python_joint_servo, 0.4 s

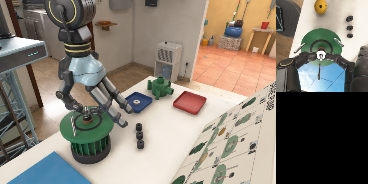R joints 34 30 32 117 -24 40 6, 624 -80 157, 0 0 -100, 99 13 0, 22, tips 0 -26 158, 30 120 161, 0 19 160, -30 119 162. Torso joints 565. Base. Camera 896 -412 467, -29 81 -51, 94 35 3
arm.servo_j([0.601, 0.516, 0.564, 2.039, -0.419, 0.704, 0.099])
arm.gripper.move(0.022)
arm.move_thumb(0.000, -0.026, 0.158)
arm.move_index(0.030, 0.120, 0.161)
arm.move_middle(0.000, 0.019, 0.160)
arm.move_ring(-0.030, 0.119, 0.162)
torso.move(0.565)
base.move(0.000, 0.000, 0.000)

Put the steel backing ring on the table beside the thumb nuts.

arm.servo_j([0.610, 0.499, 0.575, 2.033, -0.402, 0.725, 0.085])
arm.gripper.move(0.007)
arm.move_thumb(0.000, -0.023, 0.157)
arm.move_index(0.030, 0.110, 0.169)
arm.move_middle(0.000, 0.014, 0.158)
arm.move_ring(-0.030, 0.113, 0.167)
